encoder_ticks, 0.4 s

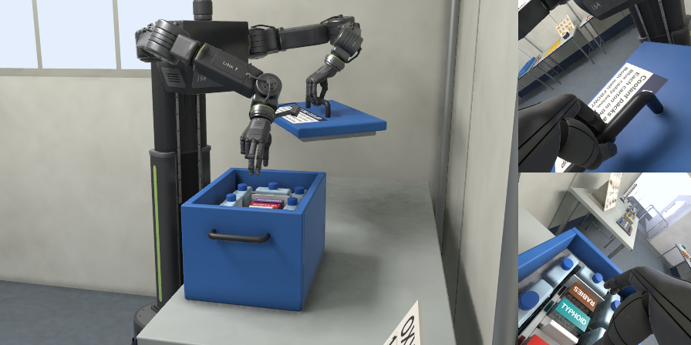R joints 95 28 -122 72 65 -74 110, 646 -263 275, 0 -3 -100, 55 -83 2, 81, tips 13 -10 103, 20 89 104, 6 89 105, -8 33 56, -18 32 50. L joints 103 46 -106 99 132 -75 -76, 447 142 385, -1 7 -100, 52 85 5, 0, tips 12 -33 103, 17 -44 105, 4 -43 104, -11 -44 102, -24 -47 91. Torso joints 800. Base. Camera 1670 -1153 580, -74 64 -23, 66 76 0
3134,2363,665,2864,2788,1204,3300,81,13,-10,103,20,89,104,6,89,105,-8,33,56,-18,32,50,3217,2571,844,3170,3545,1200,1178,0,12,-33,103,17,-44,105,4,-43,104,-11,-44,102,-24,-47,91,800,0,0,2048

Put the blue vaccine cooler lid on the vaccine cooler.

3133,2364,665,2866,2787,1205,3303,81,13,-10,103,19,89,104,5,89,105,-9,33,56,-18,32,50,3205,2516,789,3129,3556,1182,1036,0,11,-56,92,16,-28,97,4,-40,103,-9,-38,99,-23,-45,91,802,0,0,2048
